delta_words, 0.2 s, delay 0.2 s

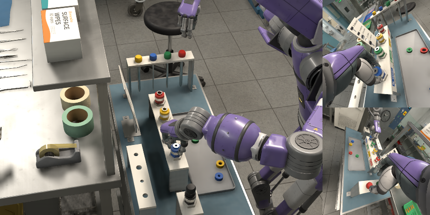R 112 994 1493, -1 100 1, -39 0 -92, 40, tips 15 19 124, 24 74 125, 6 74 126, -9 41 66. L 53 1119 1035, 0 100 -1, 58 -1 -81, 25, tips 15 -25 124, 24 -65 126, 6 -65 125, -10 -43 56. Base. Camera 1268, 0 68 74, 100 -1 0

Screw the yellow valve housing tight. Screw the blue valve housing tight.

R right 0 close 1t500500500r500500500 L right 1 down 1 ccw 39 close 15t501488498i498509498m500506498r500500500 B500500500
